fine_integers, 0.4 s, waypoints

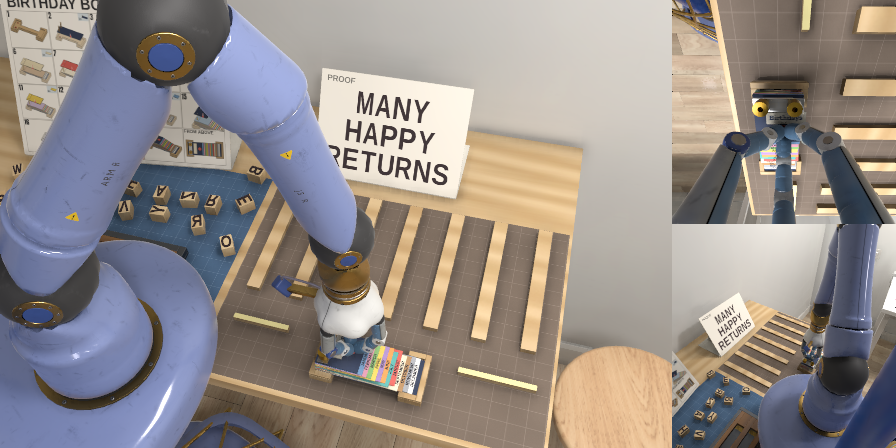R 292 -215 55, 0 0 -100, 98 -18 0, 1, tips 0 -8 146, 8 4 147, -8 4 147. Base. Camera -47 -514 896, 46 42 -78, 60 -80 -7
29186,-21482,5488,-24057,-20132,9,77,0,-770,14622,788,403,14681,-755,414,14679,0,0,0

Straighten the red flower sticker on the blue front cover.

29189,-21484,5713,-24072,-20098,13,0,0,-224,14336,-10,-5,14279,67,16,14186,0,-1,0
